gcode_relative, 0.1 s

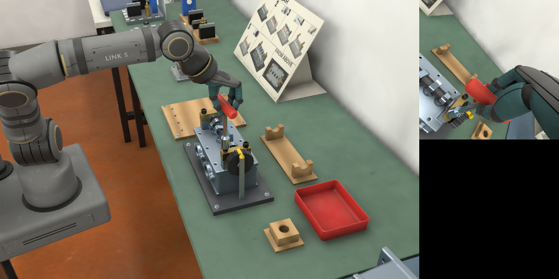R 453 -213 253, -2 -1 -100, 99 -14 -1, 4, tips 12 29 105, 20 46 106, 5 45 105. Base. Camera 54 -957 784, 35 73 -59, 89 -46 -4

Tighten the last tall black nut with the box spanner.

G91 G1 X0.2 Y0.2 Z-1.9 A0.0 B0.0 C2.8 S0.0
